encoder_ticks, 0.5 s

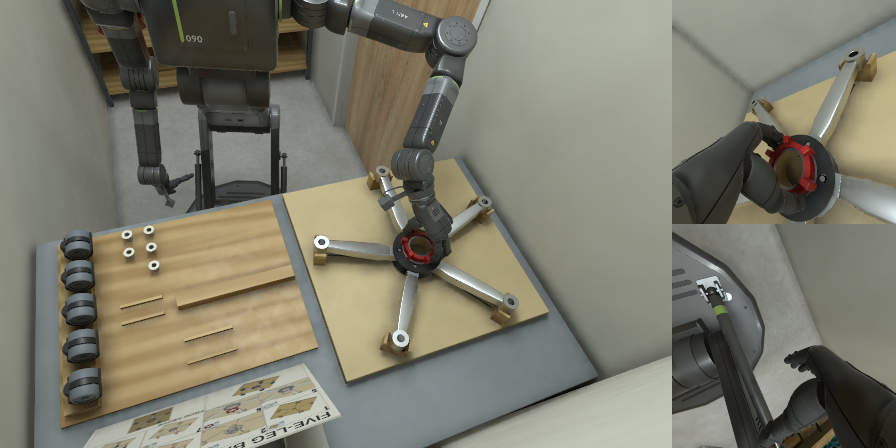R joints -21 5 -3 57 6 -65 60, -42 -210 488, -65 53 -54, 3 -69 -72, 96, tips 15 -12 123, 21 106 124, 4 106 125, -12 107 122, -28 104 102. L joints 72 76 -94 99 41 -60 85, 455 498 908, 0 1 -100, -74 -67 -1, 70, tips 16 -2 124, 24 -87 125, 6 -87 125, -10 -42 56, -22 -41 51. Torso joints 364. Base. Camera 951 166 1776, -53 12 -84, 6 99 11
1810,2100,2014,2693,2119,1303,2734,96,15,-12,123,21,106,124,4,106,125,-12,107,122,-28,104,102,2869,2911,976,3176,2519,1363,3012,70,16,-2,124,24,-87,125,6,-87,125,-10,-42,56,-22,-41,51,364,0,0,2048

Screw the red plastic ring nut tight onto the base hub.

1809,2101,2014,2693,2120,1304,2734,96,15,-12,123,21,106,124,4,106,125,-13,107,122,-28,104,102,2863,2973,969,3134,2695,1636,2555,55,15,-25,124,23,-75,125,7,-75,123,-10,-43,56,-21,-41,51,364,0,0,2048
